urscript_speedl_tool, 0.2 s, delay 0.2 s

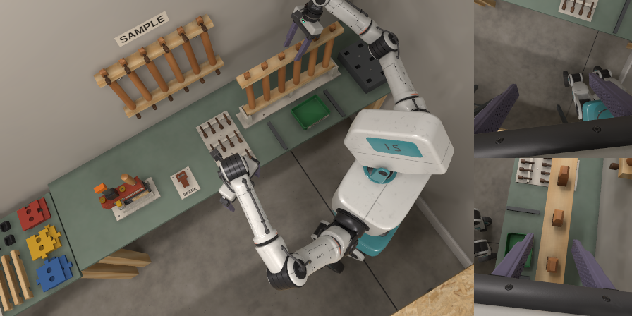R 75 1260 870, -37 91 -22, -49 1 87, 70. L -113 1146 276, 0 100 0, 60 0 80, 128. Base. Camera 1631, -11 94 32, 99 12 0

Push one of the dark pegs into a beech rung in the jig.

speedl(in_tool([0.150, -0.153, -0.038, 0.00, 0.00, 0.00]), a=5) # right
rq_move(116) # right
speedl(in_tool([0.000, 0.000, 0.000, 0.00, 0.00, 0.00]), a=5) # left
rq_move(0) # left
set_base([0.000, 0.000, 0.00])
